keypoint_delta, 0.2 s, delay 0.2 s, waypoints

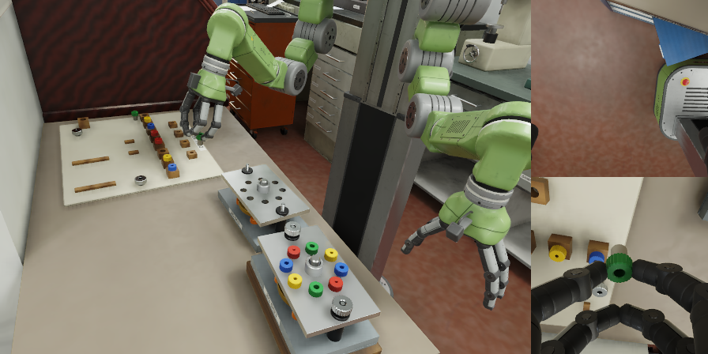R -144 389 796, -29 93 -21, 63 2 -78, 15, tips 18 -15 146, 18 16 146, -18 5 143, -18 -5 143. L 351 447 449, 0 100 0, -64 0 77, 126, tips 18 74 147, 18 -74 147, -18 -74 147, -18 74 147. Base. Camera 520, 4 53 84, 100 -7 0

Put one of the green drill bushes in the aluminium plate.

R621490419507500491489500513t500515494i500478490m500488494r500513494 L500500500500500500500500500 B500500500
